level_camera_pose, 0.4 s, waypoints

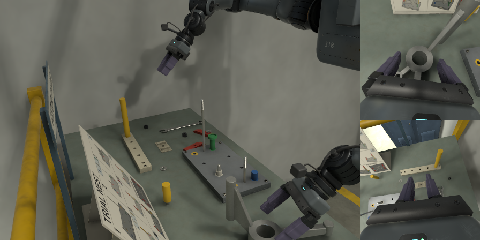R -82 280 1117, -62 74 -26, -38 0 92, 32. L 191 522 554, -72 69 -5, -7 0 100, 94. Camera 587, -3 40 92, 100 6 0
R480570529438574474462500592032 L548630389428569495493500600094

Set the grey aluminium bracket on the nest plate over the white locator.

L543639388428569495493500600094
